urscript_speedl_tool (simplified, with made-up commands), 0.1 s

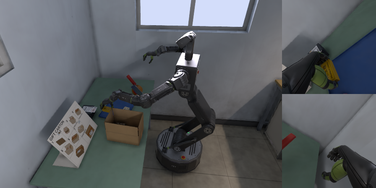R 51 880 1905, -35 93 12, -87 -37 31, 50, tips 15 14 125, 21 80 126, 4 79 125, -12 80 122, -27 81 110. L -320 1102 1381, -6 100 2, 93 6 -35, 76, tips 16 -3 125, 21 -95 126, 4 -94 125, -13 -93 121, -27 -92 108. Base. Camera 1177, -1 57 82, 100 1 0

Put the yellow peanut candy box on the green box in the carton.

right: speedl(in_tool([0.000, 0.000, 0.000, 0.00, 0.00, 0.00]), a=5)
right: rq_move(122)
right: set_thumb([0.000, 0.000, 0.000])
right: set_index([0.000, 0.000, 0.000])
right: set_middle([0.000, 0.000, 0.000])
right: set_ring([0.000, 0.000, 0.000])
right: set_little([0.000, 0.000, 0.000])
left: speedl(in_tool([-0.034, 0.023, -0.216, 0.05, 0.01, -0.03]), a=5)
left: rq_move(92)
left: set_thumb([0.000, -0.010, -0.002])
left: set_index([0.000, 0.015, -0.003])
left: set_middle([0.000, 0.000, 0.000])
left: set_ring([0.000, 0.000, 0.000])
left: set_little([0.000, 0.000, 0.000])
set_base([0.000, 0.000, 0.00])
